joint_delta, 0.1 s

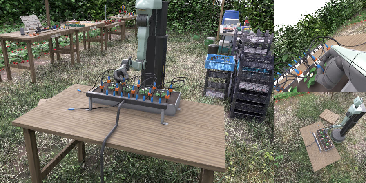R joints -15 -1 113 15 -40 62, 634 238 898, 41 84 -37, 90 -44 0, 0, tips 24 42 129, 25 66 131, 8 54 76, -14 51 68. Torso joints 565. Base. Camera 1925 1333 1507, -74 -55 -38, -61 79 3

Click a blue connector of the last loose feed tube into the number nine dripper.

R499495487501510497500t502524487i506476481m500500500r500500500 B500500500
